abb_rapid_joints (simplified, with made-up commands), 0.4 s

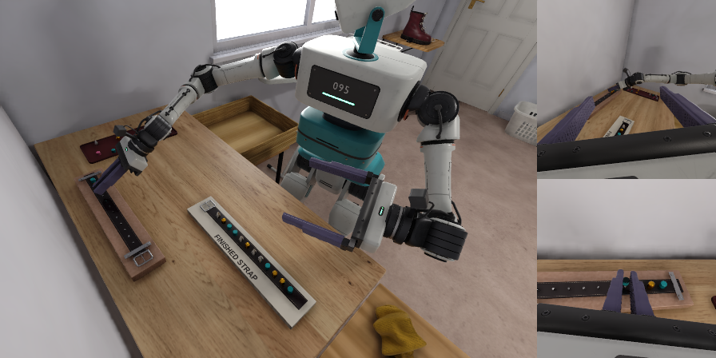R joints 52 58 -60 84 26 -50 -118, 673 -474 67, 75 -28 -60, -36 -93 0, 13. L joints 32 28 -3 102 -72 78 -28, 489 99 303, 16 -98 -7, -93 -17 33, 128. Torso joints 278. Base. Camera 862 252 692, -62 -39 -68, -60 80 8
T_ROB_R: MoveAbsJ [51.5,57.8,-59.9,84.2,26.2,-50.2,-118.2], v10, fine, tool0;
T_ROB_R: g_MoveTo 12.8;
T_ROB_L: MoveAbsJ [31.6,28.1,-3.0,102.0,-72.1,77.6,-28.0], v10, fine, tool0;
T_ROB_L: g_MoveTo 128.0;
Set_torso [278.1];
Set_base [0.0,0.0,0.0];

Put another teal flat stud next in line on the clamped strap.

T_ROB_R: MoveAbsJ [50.0,57.2,-60.2,82.8,24.3,-48.3,-116.8], v50, fine, tool0;
T_ROB_R: g_MoveTo 0.0;
